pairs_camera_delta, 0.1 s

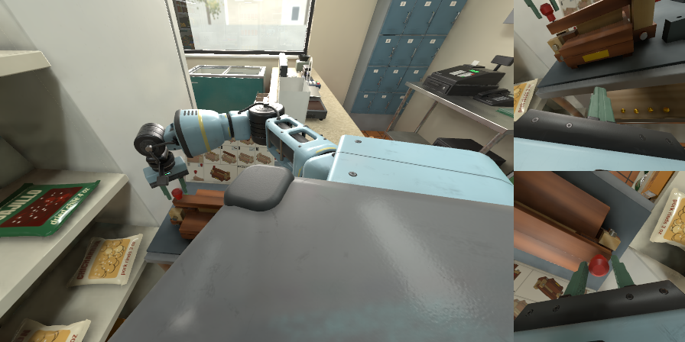R -276 74 590, 0 75 66, -81 38 -44, 42. L -159 321 499, -13 -33 93, 86 43 27, 0. Base. Head -62 41. Camera 1421, 0 -75 -66

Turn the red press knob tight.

R: position x=+0 y=+0 z=+0 rotation rx=+0.0 ry=-16.5 rz=-14.5 | L: position x=+0 y=+0 z=+0 | base forward=+0 left=+0 turn_left=+0.0
